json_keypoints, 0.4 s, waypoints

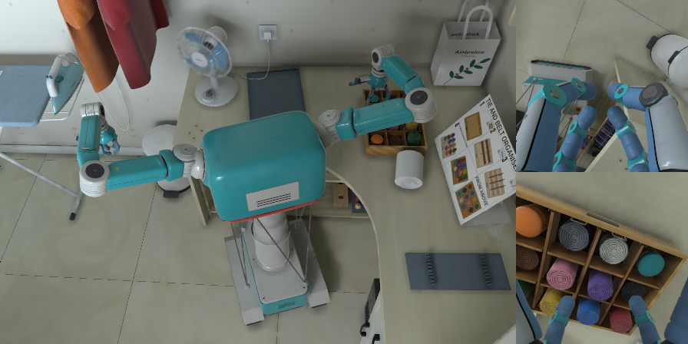R 256 -528 182, 0 5 -100, 74 -67 -3, 126, tips 0 -105 99, 104 0 100, 0 49 123, -50 0 123. L 278 558 198, -1 1 -100, 60 80 0, 20, tips 0 17 123, 17 0 123, 0 -17 123, -17 0 123. Base. Camera -1008 176 1621, 58 -9 -81, -24 -97 -7
{"right": {"points": [255.2, -534.9, 302.1, 201.6, -479.4, 184.7, 309.7, -577.6, 179.8], "thumb": [0.0, -105.0, 98.9], "index": [104.0, 0.0, 100.3], "middle": [0.0, 49.2, 123.3], "ring": [-49.6, 0.0, 123.4]}, "left": {"points": [279.0, 557.1, 317.6, 289.7, 573.6, 197.6, 265.8, 541.9, 197.7], "thumb": [0.0, 16.6, 123.2], "index": [16.7, 0.0, 123.1], "middle": [0.0, -16.6, 122.8], "ring": [-16.7, 0.0, 123.3]}, "base": [0.0, 0.0, 0.000]}

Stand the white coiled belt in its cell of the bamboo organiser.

{"right": {"points": [248.4, -529.9, 315.5, 210.2, -467.7, 195.5, 288.5, -591.0, 195.6], "thumb": [0.0, -105.3, 98.8], "index": [105.2, 0.0, 98.9], "middle": [0.0, 49.4, 123.8], "ring": [-49.7, 0.0, 124.0]}, "left": {"points": [279.0, 557.4, 317.6, 289.8, 573.9, 197.6, 265.9, 542.2, 197.7], "index": [16.6, 0.0, 123.2], "middle": [0.0, -16.5, 122.9], "ring": [-16.1, 0.0, 123.4]}}
